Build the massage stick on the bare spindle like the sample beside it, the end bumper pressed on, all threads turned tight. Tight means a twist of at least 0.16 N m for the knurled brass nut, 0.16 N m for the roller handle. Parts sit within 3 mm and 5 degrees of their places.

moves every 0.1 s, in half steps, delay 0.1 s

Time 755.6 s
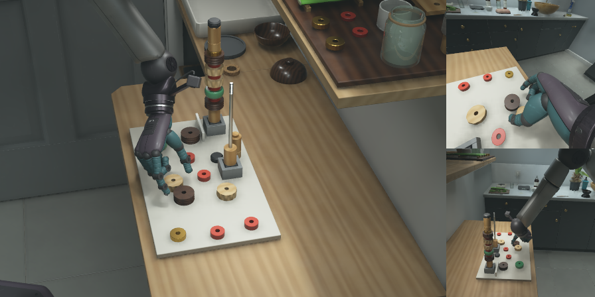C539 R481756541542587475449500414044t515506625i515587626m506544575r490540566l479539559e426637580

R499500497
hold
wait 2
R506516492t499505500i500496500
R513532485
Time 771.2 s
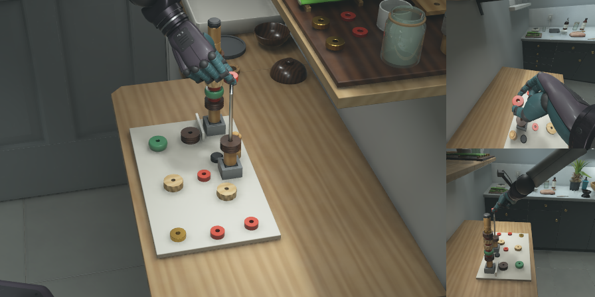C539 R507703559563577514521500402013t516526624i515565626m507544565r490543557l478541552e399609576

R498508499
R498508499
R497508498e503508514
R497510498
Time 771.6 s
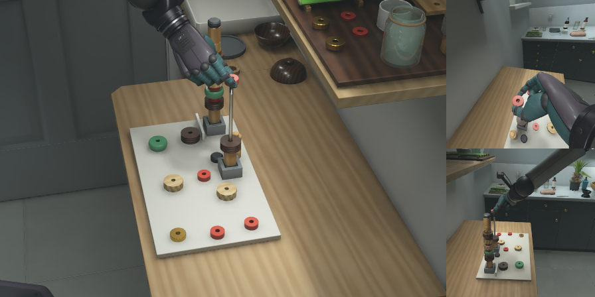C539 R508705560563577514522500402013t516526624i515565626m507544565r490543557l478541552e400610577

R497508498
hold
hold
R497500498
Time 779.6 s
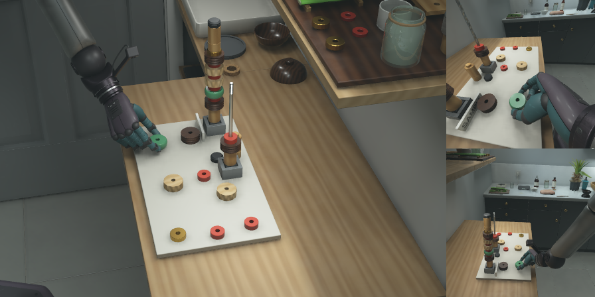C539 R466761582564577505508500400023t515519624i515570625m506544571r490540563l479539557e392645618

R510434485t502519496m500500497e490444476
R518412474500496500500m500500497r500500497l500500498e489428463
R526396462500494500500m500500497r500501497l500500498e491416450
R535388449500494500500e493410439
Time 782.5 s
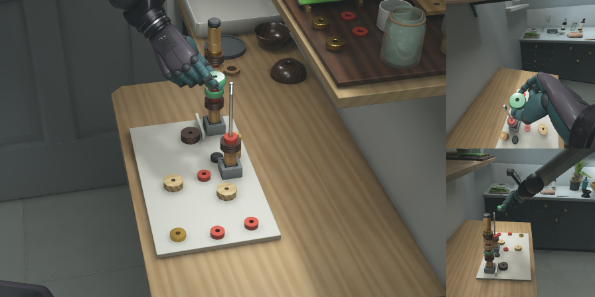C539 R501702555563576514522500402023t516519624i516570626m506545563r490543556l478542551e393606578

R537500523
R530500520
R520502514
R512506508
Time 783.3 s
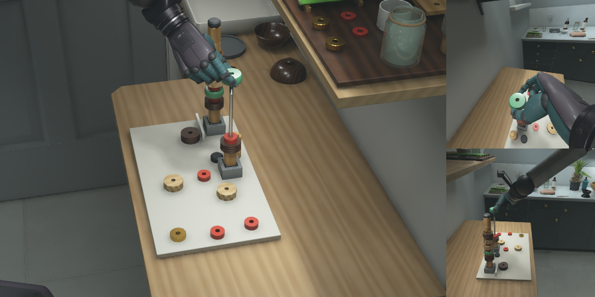C539 R507704559563576514522500402023t516519624i516570626m506545563r490543556l478542551e398610579

R497508498e504508512
R497508498
R498508499
hold
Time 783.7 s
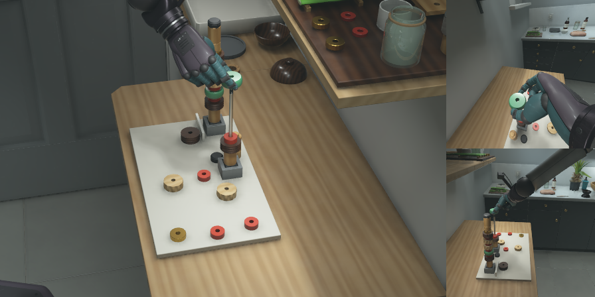C539 R507705559563576514522500402023t516519624i516570626m506545563r490543556l478542551e399611580

hold
hold
R497498498
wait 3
R497512498
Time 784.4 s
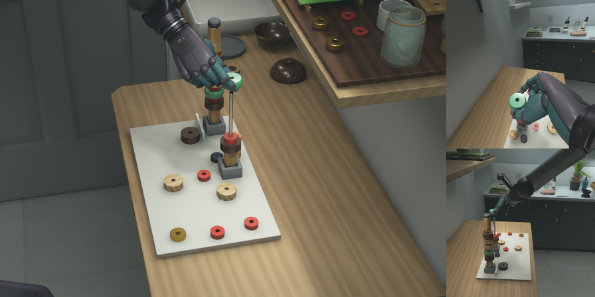C539 R507706559563576514522500402023t516519624i516570626m506545563r490543556l478542551e399611581

R497528498
R497556498
R498576499
R498592499e535568562
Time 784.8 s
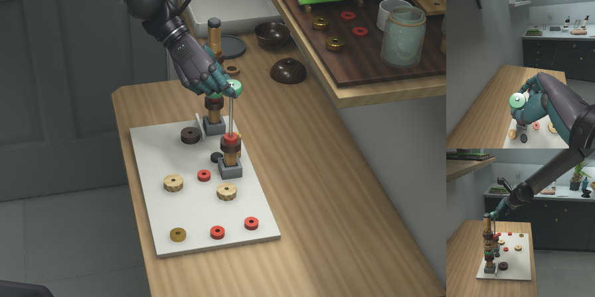C539 R507714559563576514522500402023t516519624i516570626m506545563r490543556l478542551e403616585

R498596499e534576567
R497590498e529578564
R497580498e523572555
R497566498e517564546
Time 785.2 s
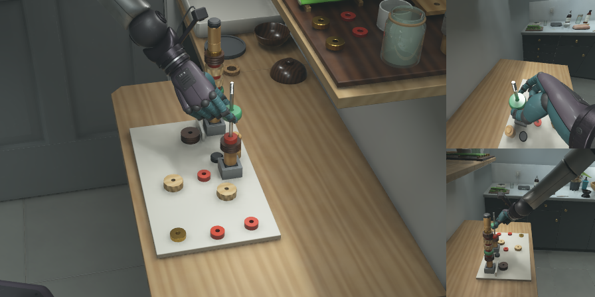C539 R508727560563576514522500402023t516519624i516570626m506545563r490543556l478542551e407625593

R497554498e514554536
R497540498e511542527
R497528498e506530519
Re505518511
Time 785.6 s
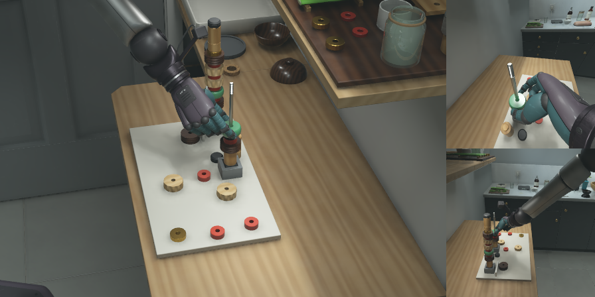C539 R507736559563576514522500402023t516519624i516570626m506545563r490543556l478542551e409635600

hold
hold
hold
Rt501515497i501485496
Rt500505499i500495499
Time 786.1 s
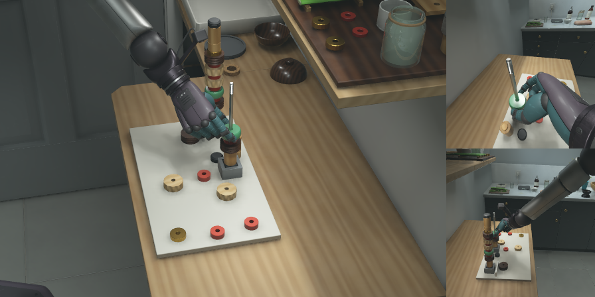C539 R507738559563576514522500402023t516519624i516570626m506545563r490543556l478542551e410637602

Rt500499500i500501500
Rt500497500i501503500
Rt501495500i501505500
Rt500493500i500510500m500499505r500498504l500499501
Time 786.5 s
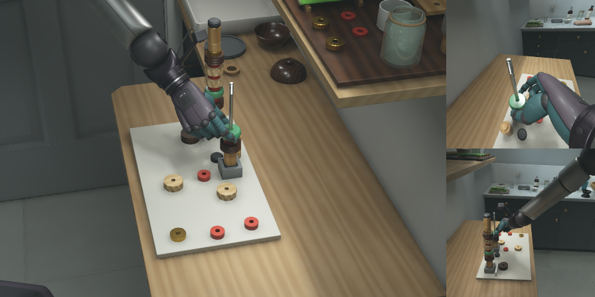C539 R507738559563576514522500402029t516515624i516574626m506545563r490543556l478542551e410637602

Rt499497500i499507500m500499506r500499503l501498505
Rt499500500m500500506r500498506l500499504
R497498498m500500506r500500504
R486498495m500500505r500500504l500500502
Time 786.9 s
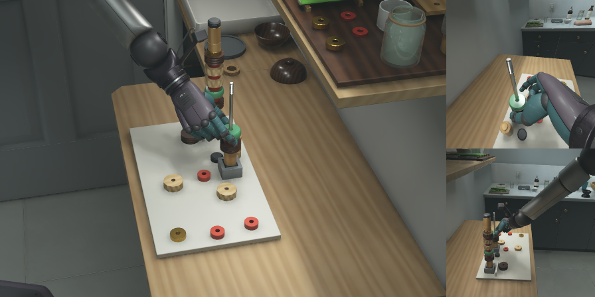C539 R507738559563576514522500402034t515513624i515580626m506544570r490541562l478540555e410637602

R473498489m500500504r500500502
R458502469499502504500r500500502
R452506446498504506500r500500502l501500502
R468516415498508511500
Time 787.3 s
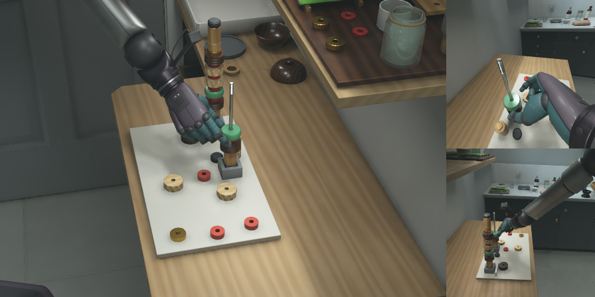C539 R502738556562577513521500402034t515513624i515580626m506544574r490541565l478540557e407637604

R491526392498510513500r500499501
R520534378497512515500r500499501l500500501e584498412
R537540378499512516500l500499501e596494381
R547540389497512515500
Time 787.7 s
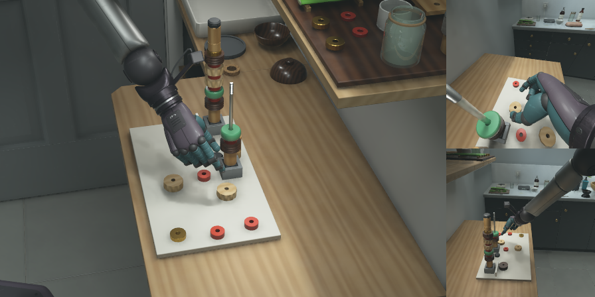C539 R503744538556582508515500401034t515513624i515580626m506544574r490540566l479539559e418638593

R548538402498510513500
R545536419499508512500
R539536432499508509500
R535536449500506507500
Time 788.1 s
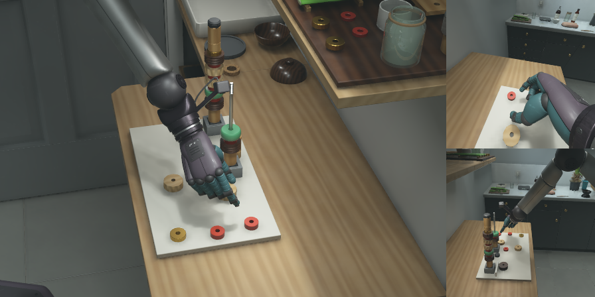C539 R510750524551586505510500401034t515513624i515580626m506544574r490540566l478539559e428638577

R528534463
R520528477501502503500
R512522486
R506512495
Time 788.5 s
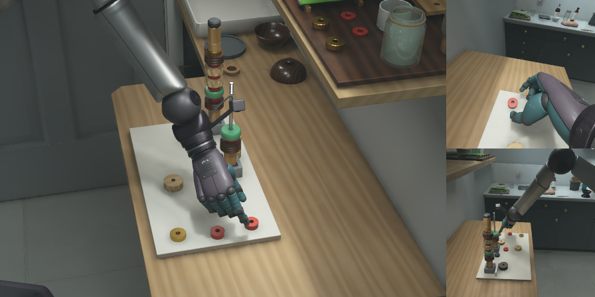C539 R515756518548587504508500400034t515513624i515580626m506544574r490540566l478539559e435643567

hold
hold
hold
hold
R504516501t500505500i500495500
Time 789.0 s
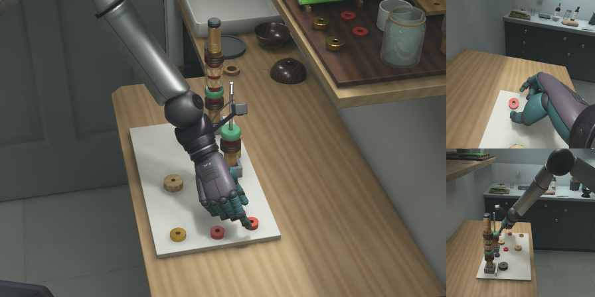C539 R516756518548587504508500400034t515513624i515580626m506544574r490540566l478539559e435644566

R512534501
R513540502t500505500i500495500
R513532502t500504500i500494500
R507518500t500504500i500494500
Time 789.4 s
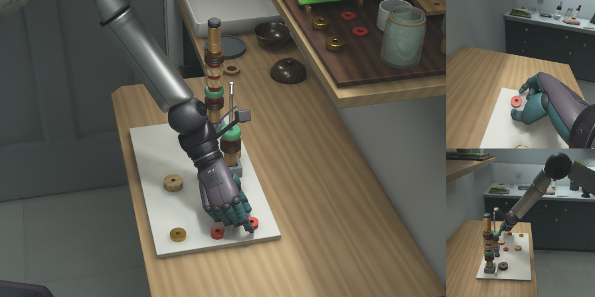C539 R518761518548588504508500400026t515518624i515575626m506544574r490540566l478539559e437648566

Rt500504500i500494500
Rt500504500i500494500
Rt500505500i500494500
Rt500505500i500493500
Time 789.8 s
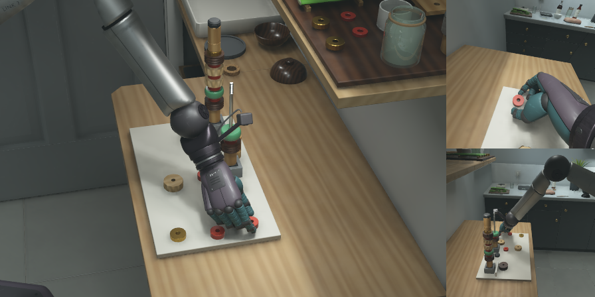C539 R518763518548587504508500400018t516522625i515568626m506544574r490540566l478539559e438650565

Rt499505500i500493500
Rt499505500i500492499
R499500502t500504499
R496492502t501509497i502488496m500500498r500500498l500501498
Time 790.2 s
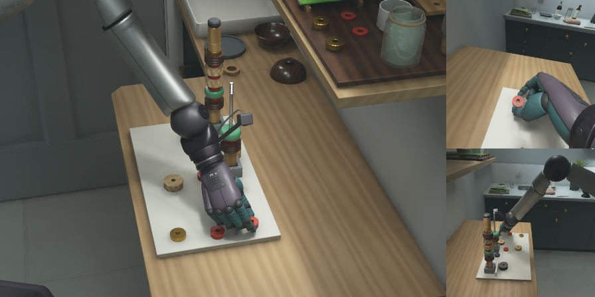C539 R518763518549587504508500400014t515525625i515565627m506544574r490540566l478539559e438650565

R496478502t501515496i503482494m500500497r500500497l501500497e493484503
R491454506500498500500t501515496i502485495m500500497r500500497l501501497
R487432513t501510498i501491498m500500497r500500497l501501497
R473414525500496500500t501509498i501493498m500500497r500500497
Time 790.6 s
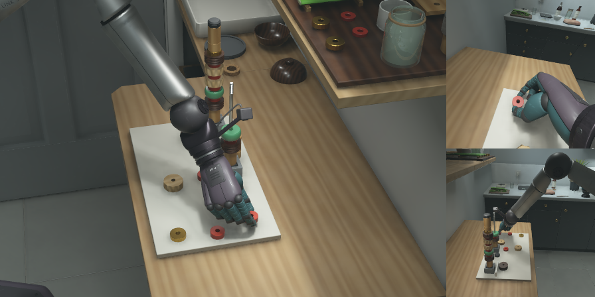C539 R518757519548587504508500400014t515525624i515563626m506544571r490540563l479540556e436645566

R464400538500494500500m500500497r500500497l500500498
R455392549500492500500m500500497r500500497l500500498
R446388558500492500500i501491497m500500497l500500498e424398516
R443390563500492500500t501510498i502489497m500500497r500501498l500501498e416402513
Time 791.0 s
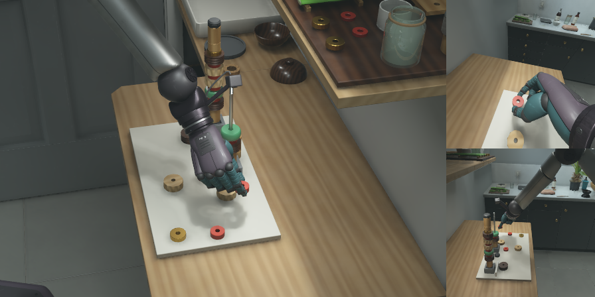C539 R512742526548587505512500401014t515525624i515564626m507544567r490540559l479540553e429633567

R441392566500492500500t501512497i502488496m500500497r500501498e412406508
R443400565500492500500t501514497i502486496l500501499e413414499
R447406563502492501500t501515496i502485495m500501498r500501498l500501499e416424491
R454414561502492501500t501517496i502484495
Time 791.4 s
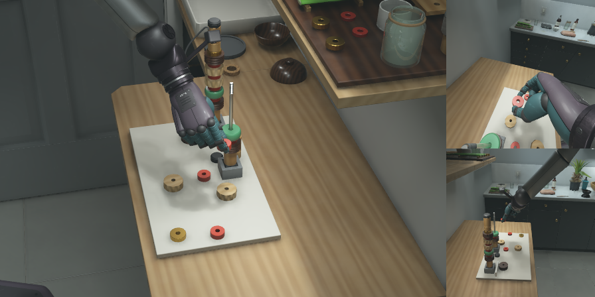C539 R502723538548587508516500401014t515525624i515563626m507545564r490541557l478542551e411614569

R460420555502492501500i503484495r499501499
R466428550500494500500r499502499
R474434545500496500500t501514497i502486496
R483442542500496500500t501509498i501490497
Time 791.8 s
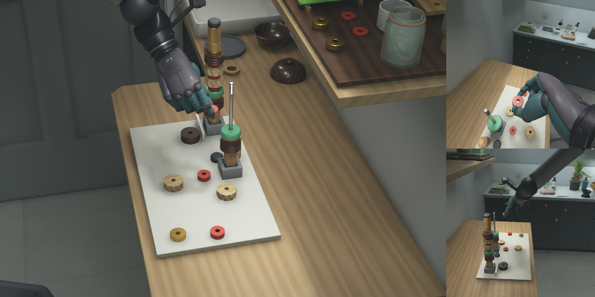C539 R497712546548587510520500402014t515526624i516563626m507545563r490543556l478542551e402608567

R492448536t501507498i501492498
R504458529t500508498m500500501r500500501
R511468522500498500500l501499501
R513478513
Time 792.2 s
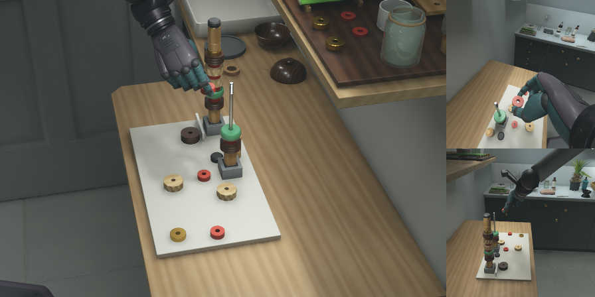C539 R497704553547587510521500402014t515525624i515564626m507545564r490543556l478542551e396604565

R513486506
R508492503
hold
hold
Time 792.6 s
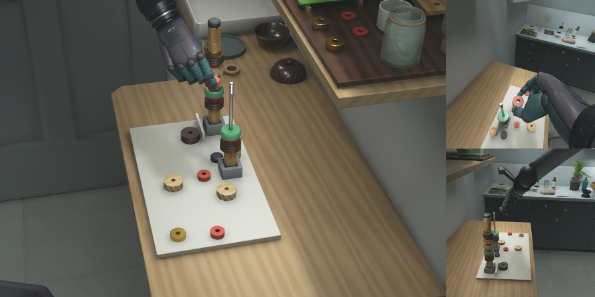C539 R499702554547588510522500402014t515525624i515564626m507545564r490543557l479541552e397604565

hold
hold
R513498506
R528498516
R540500523
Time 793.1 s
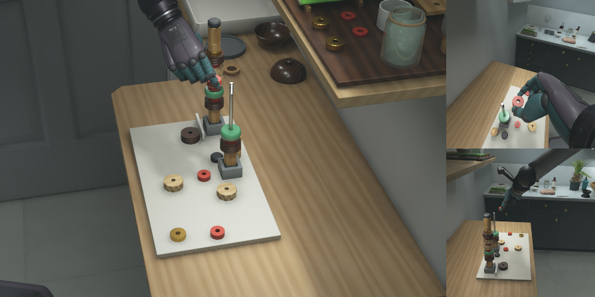C539 R500702555547587511522500402014t515525624i515564626m507545564r490543557l479541552e397604565

R542500524
R533502520
R521504515
R512506508
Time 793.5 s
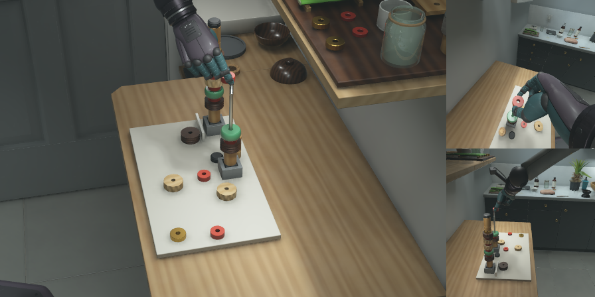C539 R507702559547588511522500402014t515525624i515564626m507545564r490543557l479541552e402607566

R504508501
R501508498
R499508497
R498508499
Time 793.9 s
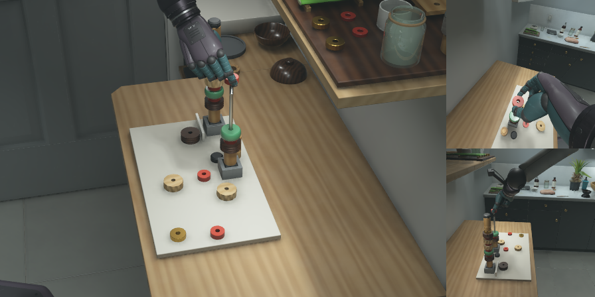C539 R508704559547588511522500402014t515525624i515564626m507545564r490543557l479541552e404609567

R497508498e504506512
R497508498t502508499m500499501r500499500
R498508499
R498506499
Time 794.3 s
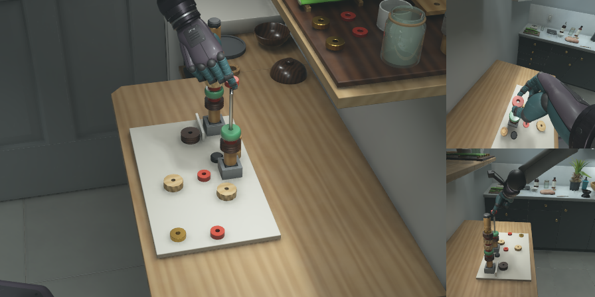C539 R508706559547587511522500402014t516525625i516564626m507544564r490542557l479541552e405609569

hold
R497500498
hold
hold
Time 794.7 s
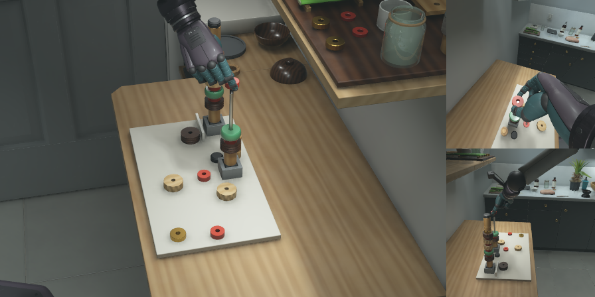C539 R508706559547587511522500402014t517525625i516564626m507544565r490542557l479541552e405610569

hold
R497510498
R497524498t500508498
R497548498
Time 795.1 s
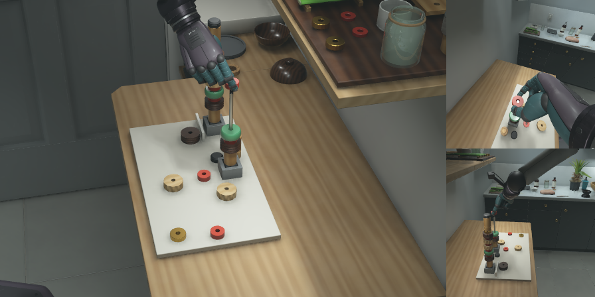C539 R508708559547587511522500402014t517525625i516564626m507544565r490542557l479541552e406610569

R498566499
R498580499
R498582499
R496578499
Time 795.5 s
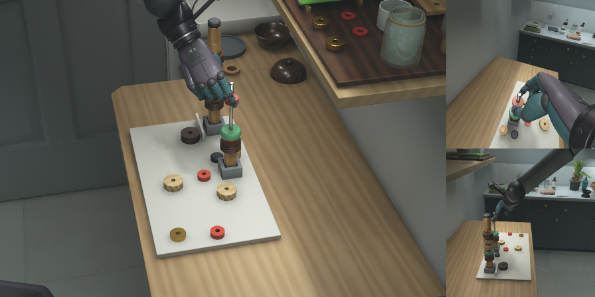C539 R508718559547588511522500402014t516525624i515564626m507544565r490542557l479541552e409614572

R497568498e528540534
R497556498
R498546499
R498534499
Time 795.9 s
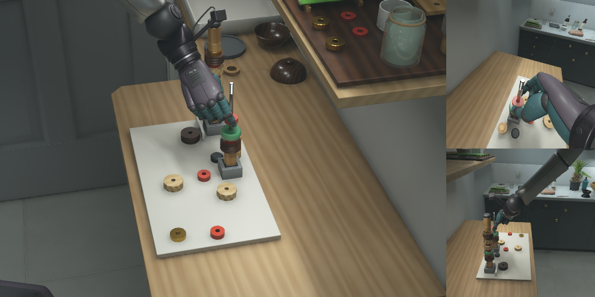C539 R508729559547587510522500402014t516525624i515564626m507544565r490542557l479541552e414620577

R498524499
R497514498
hold
hold
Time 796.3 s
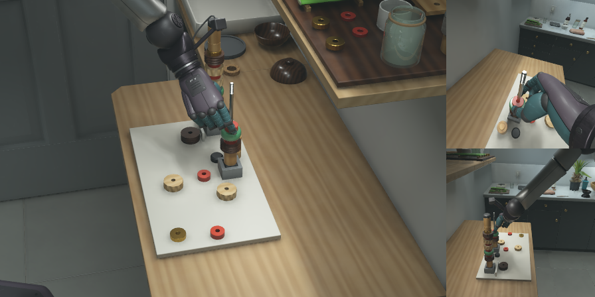C539 R508733559547587511522500402014t516525624i516564626m507544565r490542557l479541552e416624579

Rt499510498i501491498m500501499r500501500
Rt499512497i501489497r500501499
Rt500513497i502487496l500501499
Rt501515496i502486495m500500499
Rt500507498i501493498
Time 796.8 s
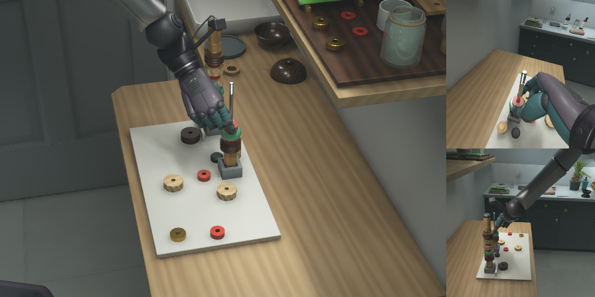C539 R508733559548587510522500402014t515525624i516563626m507545564r490543556l478542551e416624579

Rt500500501i500501500m500500501r500500501l500499501
R497500498t500498500i500503500m500500501
Rt500496500i499505500
Rt500490499i499514500m500499502r500499502l500500502
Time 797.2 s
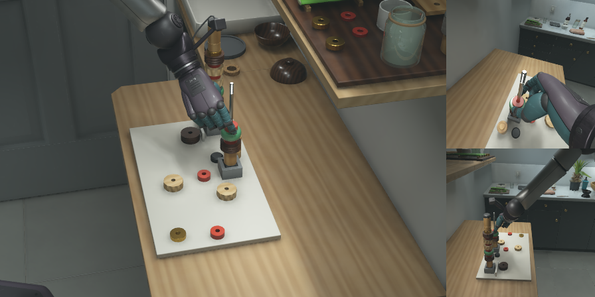C539 R508733560547587511522500402016t515524625i516564625m507545564r490543557l478541552e416624579

Rt500480499i500527499m500499505r500498503l501498503
Rt500486500i500526499m500499507r500499503l501498503
Rt500493500i500510499m500500506r500497504l501499503
Ri500498500m499500505l501499503
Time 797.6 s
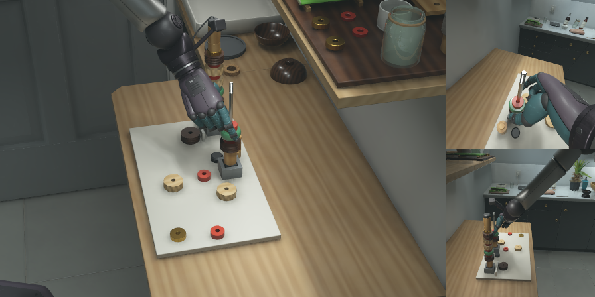C539 R508734559547587511522500402047t515506624i515592625m507544570r490541561l479539555e416624579

Rr500499503l500500502
R492498497m500500502l500500502
R477498494
R455500488499506497500r500501502l500500502
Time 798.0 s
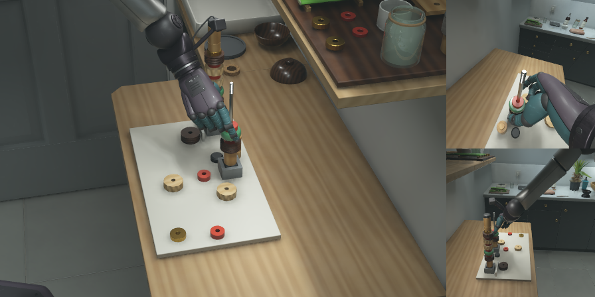C539 R507734559547587511522500402045t515506624i515588625m506544574r490539564l479539558e416623579

R428504482502514494500
R403518480502524489500e460498552
R386532476503534485500e459512571
R383548473501542481500
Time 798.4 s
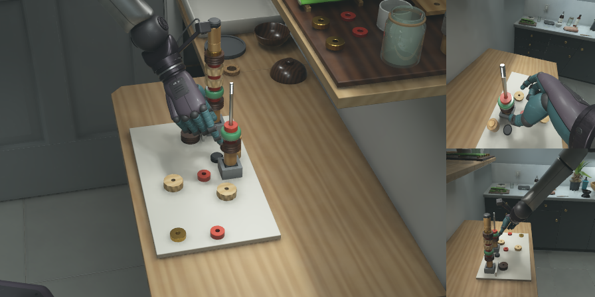C539 R496735557551586507513500401045t515506624i515588625m506544574r490540566l478539560e410622586

R388560472499544480500
R403566472498540482500
R422568476498534484500
R441566479498528489500
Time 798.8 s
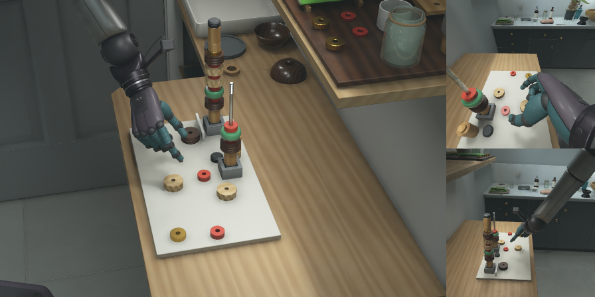C539 R480744553559580495493500400045t515506624i515588625m506544574r490540566l478539560e407628597

R464560482498520492500e513562538
R480550486501514496500e514554526
R494538491e513540516
R501524496e510526507
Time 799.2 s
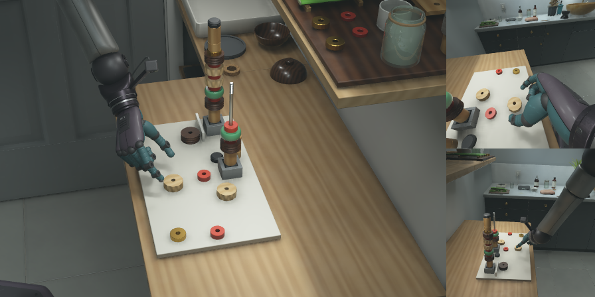C539 R473755549563577486479500402045t515506624i515588625m506544574r490540566l478539560e409640604

Re506512502
R499504497500500500500
hold
hold
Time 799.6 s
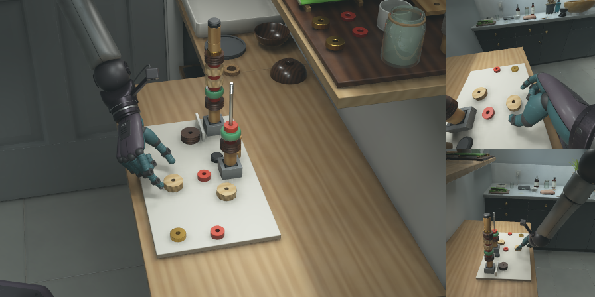C539 R474757549563577486478500402045t515506624i515588625m506544574r490540566l478539560e410642605

hold
R509514497t500505500i500494500
R518528495
R521534495t500505500i500494500
R516528494t500504500i500494500
